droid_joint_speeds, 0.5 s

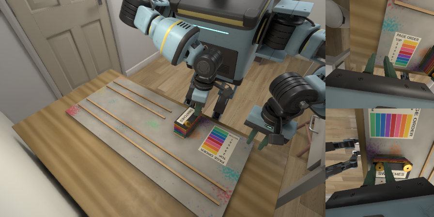R joints 134 -7 -108 91 -74 71 169, 396 112 87, 1 0 -100, 97 25 1, 23. L joints 117 69 -89 120 90 -90 50, 431 332 103, 1 -1 -100, -2 -100 1, 24. Torso joints 396. Base. Camera 833 277 561, -55 -43 -72, -60 80 -2

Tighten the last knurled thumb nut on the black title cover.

[-0.08, 0.03, 0.08, 0.00, -0.07, 0.08, -1.53, 0.63, 0.00, 0.00, 0.00, 0.00, 0.00, 0.00, 0.00, 0.78, -0.001, 0.000, 0.000, 0.000]
